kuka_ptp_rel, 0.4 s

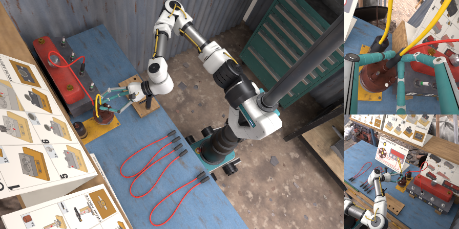R joints 122 79 -104 136 -143 77 -20, 600 -354 205, 88 -25 -41, -21 -97 14, 8, tips 0 -21 199, 3 2 196, -7 3 198. Torso joints 275. Camera 664 140 1218, -29 -28 -91, -87 47 13

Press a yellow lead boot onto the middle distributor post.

PTP_REL {A1 -2.29, A2 0.23, A3 -0.92, A4 0.22, A5 -2.94, A6 -0.97, A7 1.63}
GRIP(30.3)
SET_thumb({thumb_x 0.0, thumb_y 8.2, thumb_z -4.2})
SET_index({index_x -9.1, index_y -6.2, index_z -6.3})
SET_middle({middle_x 10.9, middle_y -5.5, middle_z -6.0})
